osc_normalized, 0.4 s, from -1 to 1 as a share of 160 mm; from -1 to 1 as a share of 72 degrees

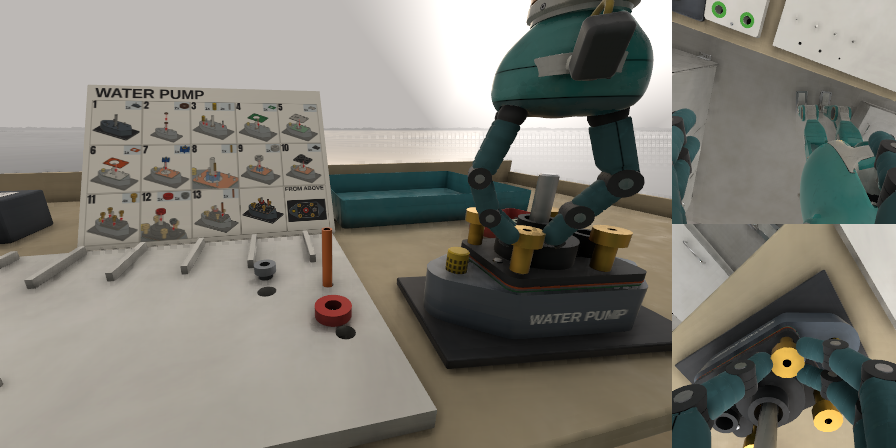R 311 -298 112, -1 0 -100, 79 62 0, 17, tips 0 -17 145, 12 17 146, -12 17 146. L 344 275 398, 0 0 -100, 0 -100 0, 126, tips 0 75 145, 12 -74 147, -12 -74 147. Base. Head -29 18. Camera 190 -45 189, 83 -45 -31, -48 -88 0

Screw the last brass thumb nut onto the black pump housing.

[-0.003, 0.009, 0.004, -0.008, 0.000, -0.709, 0.98, 0.000, 0.039, -0.018, 0.000, -0.029, -0.012, 0.000, -0.030, -0.012, 0.000, 0.000, 0.000, 0.000, 0.000, 0.000, -1.00, 0.000, 0.000, 0.000, 0.000, 0.000, 0.000, 0.000, 0.000, 0.000, 0.000, 0.000, 0.000, 0.000, 0.000]
